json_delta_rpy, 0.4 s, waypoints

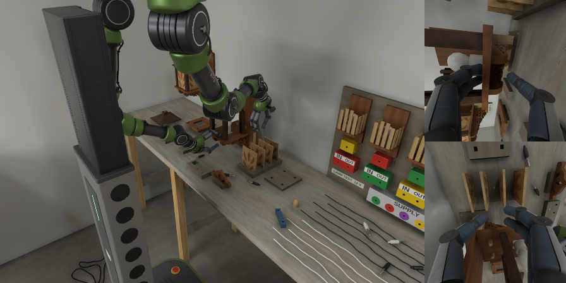R 637 44 1005, -9 -1 -100, -100 -1 9, 29, tips 0 -24 146, 12 23 146, -12 22 146. L 492 199 914, 99 0 -14, -14 0 -99, 40, tips 0 29 146, 12 -28 146, -12 -28 147. Base. Camera -337 -934 1711, 50 71 -50, 81 -59 -3

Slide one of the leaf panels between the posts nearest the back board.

{"right": {"position": {"x": 17.2, "y": -30.3, "z": -48.4}, "rotation": {"roll": 0.3, "pitch": 0.6, "yaw": -0.3}, "thumb": {"thumb_x": 0.0, "thumb_y": -0.5, "thumb_z": 0.0}, "index": {"index_x": 0.0, "index_y": 0.1, "index_z": -0.1}, "middle": {"middle_x": 0.0, "middle_y": 0.1, "middle_z": -0.1}}, "left": {"position": {"x": -2.4, "y": 0.7, "z": -9.1}, "rotation": {"roll": 0.1, "pitch": 1.3, "yaw": 0.1}, "grip": 0.20, "thumb": {"thumb_x": 0.0, "thumb_y": 0.0, "thumb_z": 0.3}, "index": {"index_x": 0.0, "index_y": 17.8, "index_z": -4.9}, "middle": {"middle_x": 0.0, "middle_y": 17.9, "middle_z": -4.9}}, "base": {"forward": 0.0, "left": 0.1, "turn_left": 0.0}}
